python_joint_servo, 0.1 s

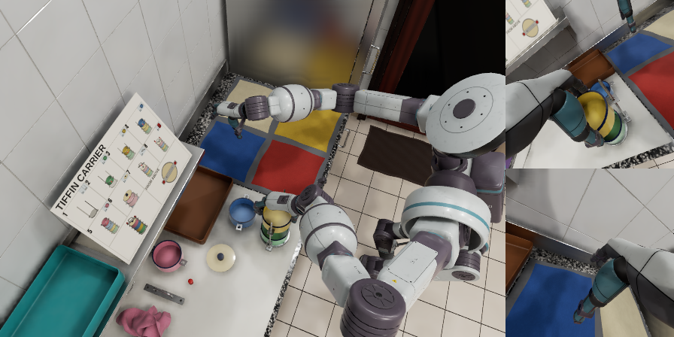R joints 87 19 -52 88 18 -93 60, 900 -54 157, 13 -4 -99, 95 -29 13, 119, tips 21 -14 152, 30 130 154, 6 130 155. L joints -5 125 21 141 54 -51 93, 556 253 185, 0 0 -100, -100 -3 0, 102, tips 21 1 153, 30 -121 155, 6 -121 155. Torso joints 449. Base. Camera 411 849 1519, 19 -47 -86, -92 -38 0
right.servo_j([1.523, 0.338, -0.912, 1.538, 0.310, -1.631, 1.052])
right.gripper.move(0.119)
right.move_thumb(0.021, -0.014, 0.152)
right.move_index(0.030, 0.130, 0.154)
right.move_middle(0.006, 0.130, 0.155)
left.servo_j([-0.085, 2.182, 0.367, 2.464, 0.938, -0.898, 1.627])
left.gripper.move(0.102)
left.move_thumb(0.021, 0.001, 0.153)
left.move_index(0.030, -0.121, 0.155)
left.move_middle(0.006, -0.121, 0.155)
torso.move(0.449)
base.move(0.000, 0.000, 0.000)

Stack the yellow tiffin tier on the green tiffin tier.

left.servo_j([-0.144, 2.176, 0.374, 2.463, 0.869, -0.906, 1.667])
left.gripper.move(0.087)
left.move_thumb(0.023, -0.025, 0.154)
left.move_index(0.028, -0.103, 0.157)
left.move_middle(0.006, -0.115, 0.155)
